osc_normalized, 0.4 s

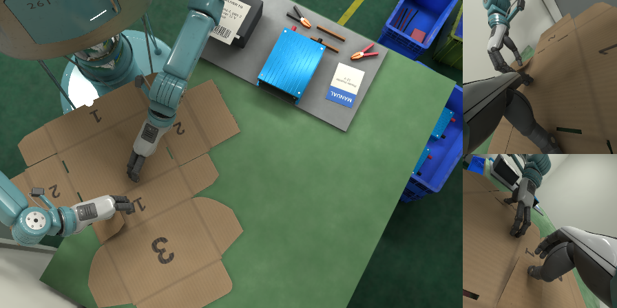R 503 -93 40, 10 28 -95, 7 95 29, 29, tips 16 26 124, 21 70 125, 4 70 125. L 384 32 -4, 3 -1 -100, -62 78 -3, 96, tips 15 37 105, 21 -130 107, 4 -131 108. Base. Camera 754 96 1408, -19 8 -98, 40 92 0

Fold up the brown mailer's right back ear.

[0.039, -0.068, 0.173, -0.143, -0.023, 0.098, 0.37, -0.005, -0.007, -0.001, 0.000, 0.000, 0.000, 0.000, 0.000, 0.000, 0.000, 0.000, 0.000, 0.000, 0.000, 0.000, -1.00, 0.000, 0.000, 0.000, 0.000, 0.000, 0.000, 0.000, 0.007, 0.006, 0.000, 0.000, 0.000]
